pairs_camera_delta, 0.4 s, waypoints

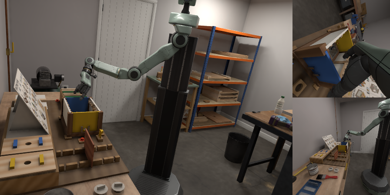R -477 -18 1474, -59 81 -6, 55 35 -76, 82, tips 19 -12 148, 20 125 148, 8 53 90, -13 49 82. Base. Camera 679, 15 -94 -29

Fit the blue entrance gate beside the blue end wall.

position x=+0 y=-1 z=-1 rotation rx=-0.2 ry=+5.3 rz=-0.1 grip=-18 thumb thumb_x=+0 thumb_y=+15 thumb_z=+1 index index_x=-1 index_y=-10 index_z=+1 middle middle_x=+0 middle_y=+0 middle_z=-1 ring ring_x=+0 ring_y=-1 ring_z=-1 | base forward=+0 left=+0 turn_left=+0.0
